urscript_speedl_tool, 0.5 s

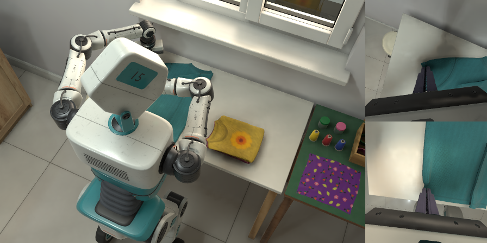R -233 1526 938, 0 100 1, 90 1 -43, 3. L -170 1526 1246, 0 100 0, 100 0 9, 4. Base. Camera 1541, -1 85 52, 100 1 0

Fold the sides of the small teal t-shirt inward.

speedl(in_tool([0.000, 0.010, -0.031, 0.21, -0.01, 0.00]), a=5) # right
rq_move(249) # right
speedl(in_tool([-0.011, 0.016, -0.064, 0.06, 0.16, 0.25]), a=5) # left
rq_move(252) # left
set_base([0.000, 0.000, 0.000])
